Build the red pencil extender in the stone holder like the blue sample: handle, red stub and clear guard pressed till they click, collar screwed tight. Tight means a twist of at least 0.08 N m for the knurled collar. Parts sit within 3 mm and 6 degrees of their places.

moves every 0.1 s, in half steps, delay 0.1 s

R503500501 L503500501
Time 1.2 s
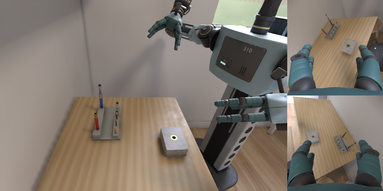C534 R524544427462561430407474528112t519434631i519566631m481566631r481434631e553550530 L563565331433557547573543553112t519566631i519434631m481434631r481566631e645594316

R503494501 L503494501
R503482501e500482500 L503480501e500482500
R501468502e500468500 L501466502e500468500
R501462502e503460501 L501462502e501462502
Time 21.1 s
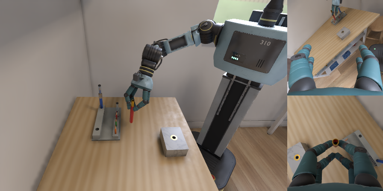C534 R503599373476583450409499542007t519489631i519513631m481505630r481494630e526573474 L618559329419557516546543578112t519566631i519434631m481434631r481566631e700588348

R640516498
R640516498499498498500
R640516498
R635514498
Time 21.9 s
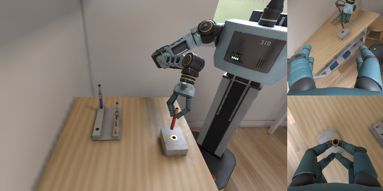C534 R544604372477583449409500541007t519489631i519513631m481505630r481494630e531582468 L618559329419557516545543578112t519566631i519434631m481434631r481566631e700588348

hold
hold
hold
hold
Rt500510496i500482492
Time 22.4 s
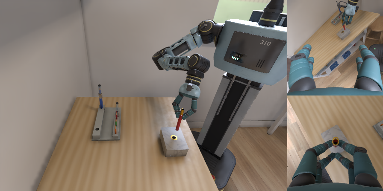C534 R547605372477583449409500541008t519489631i519513631m481505630r481494630e532583467 L618559329419557516545543578112t519566631i519434631m481434631r481566631e700588348

hold
hold
R499500503
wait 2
R492502486502500499500
R486506474504500498500e507506473
R483510464
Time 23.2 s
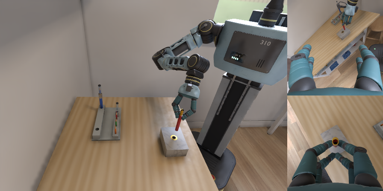C534 R545605370477584450409500541008t519489631i519513631m481505630r481494630e532583465 L618559329419557516545543578112t519566631i519434631m481434631r481566631e700588348

R483512464504500498500
R488514475
R493514485502500499500
R498516495
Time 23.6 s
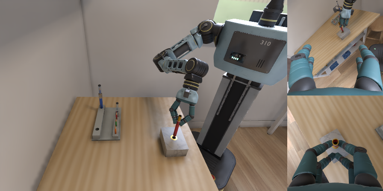C534 R543608365478585452409500541008t519489631i519513631m481505630r481494630e533583461 L618559329419557516545543578112t519566631i519434631m481434631r481566631e700588348

R497516499
R498518501
R499520503
R501526502
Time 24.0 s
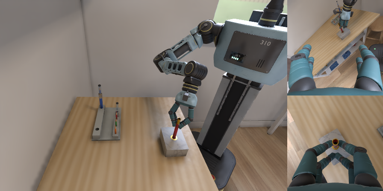C534 R543611364478585452409500541008t519489631i519513631m481505630r481494630e534584461 L618559329419557516545543578112t519566631i519434631m481434631r481566631e700588348

R501532502
R501536502
R502534504
R502524504
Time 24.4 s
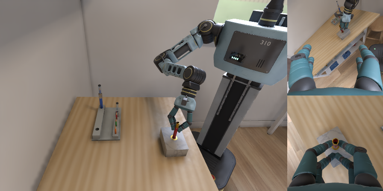C534 R543616364478585452409500541008t519489631i519513631m481505630r481494630e534585463 L618559329419557516545543578112t519566631i519434631m481434631r481566631e700588348

hold
hold
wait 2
R500504500t500518491i500470482m500475484r500525484
R498508501t500529482i500457466m500462468r500538468
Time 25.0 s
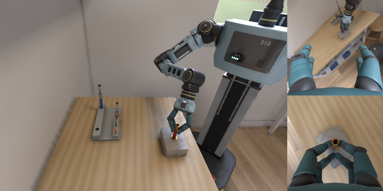C534 R543618365478585452409500541007t519489631i519513631m481505630r481494630e535586463 L618559329419557516545543578112t519566631i519434631m481434631r481566631e700588348

R501516502t500533477i500453457m500458459r500542459
R499524503i500453457
R499530503r500541459
R499536503
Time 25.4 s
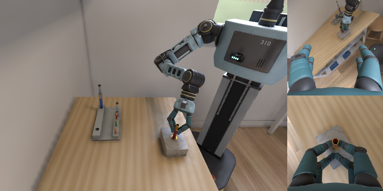C534 R543618364478584451409500541005t519491630i519512631m481504629r481495630e535586464 L618559329419557516545543578112t519566631i519434631m481434631r481566631e700588348

R499536503t499533477i500454458
hold
hold
hold
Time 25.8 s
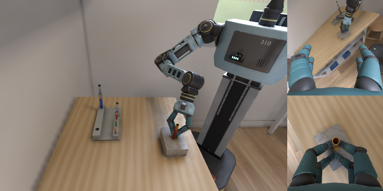C534 R543621364477584450409500541005t519491630i519512631m481504629r481495629e535587465 L618559329419557516545543578112t519566631i519434631m481434631r481566631e700588348

hold
R498512501
R498504501
R498498501
R499494503
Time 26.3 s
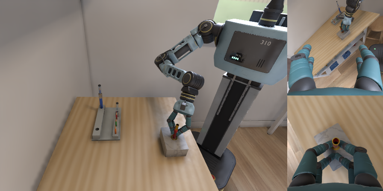C534 R543621364478584451409500541005t518491630i519512631m481504629r481495629e535586464 L618559329419557516545543578112t519566631i519434631m481434631r481566631e700588348

R499494503
hold
hold
R499498503t501526484i500461472m500466472r500535472
R499500503t500510496i500485493m500486493r500514493
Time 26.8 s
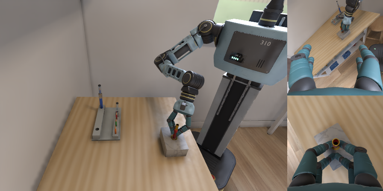C534 R543620365478585452409500541006t519490630i519513631m481505630r481495630e535586464 L618559329419557516545543578112t519566631i519434631m481434631r481566631e700588348

Rt500499500i500501500m500501500r500499500
Rt500497500i500503500m500503500r500497500
Rt500495500i500505500m500505500r500495500
Rt500489500i500511500m500513500r500487500
R501500502t500487500i500509500m500513501r500487501
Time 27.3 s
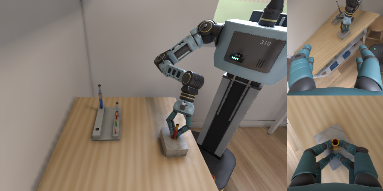C534 R543620365478585452409500541018t518484630i519518631m481511630r481489630e535586464 L618559329419557516545543578112t519566631i519434631m481434631r481566631e700588348

Rt500494501i500504500m500511501
Rr500494501
R502498504r500497500
R507488515
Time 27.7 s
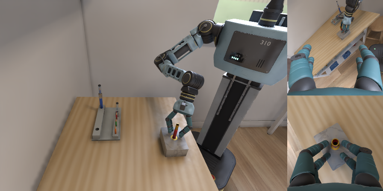C534 R543620365478585452409500541029t518478631i519523631m481521631r481479631e535586464 L618559329419557516545543578112t519566631i519434631m481434631r481566631e700588348

R509474529t500504500i500496500m500498500r500502500
R505462550500508500500t500509497i500487496m500487496r500514496
R492458565500516500500t500503500i500497500m500498500r500503500
R465468569501528497500t500512496i500483494m500483494r500517494e490490546
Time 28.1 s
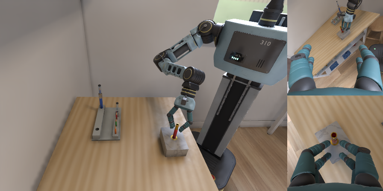C534 R544615371477585453410500544015t518484630i519515629m481514629r481486629e533585468 L618559329419557516545543578112t519566631i519434631m481434631r481566631e700588348

R440482562501536497500t500498502i500503502m500504502r500496502
R421494558502544499500t500497501
R413500555502546499500m500509503r500491503
R410500550502548499500i500505501
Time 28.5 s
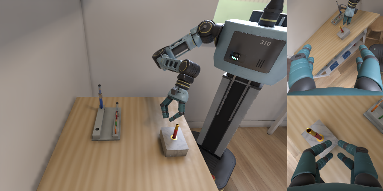C534 R532613381468585459422501563018t518483631i519516631m481516631r481484631e532583476 L618559329419557516545543578112t519566631i519434631m481434631r481566631e700588348

R408502544502548499500
R405502537502548499500
R400502532502548499500
R397500525502548499500
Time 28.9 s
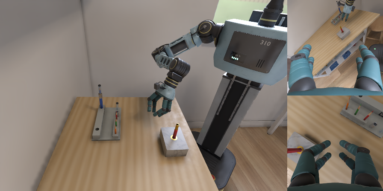C534 R517614387460586470441501581021t518482631i519519631m481518631r481482631e531581479 L618559329419557516545543578112t519566631i519434631m481434631r481566631e700588348

R395500519502548499500
R393502511502548499500
R391500506500546500500e489486461
R392500503501546502500e486482456
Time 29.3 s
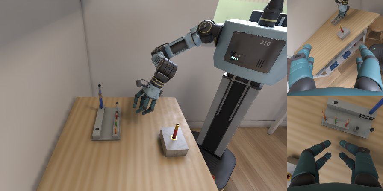C534 R499614390454587482465501594021t518482631i519519631m481518631r481482631e530580475 L618559329419557516545543578112t519566631i519434631m481434631r481566631e700588348

R397500501501542502500e483474453
R412500500501536502500e483472457
R435500501500528500500
R461498500
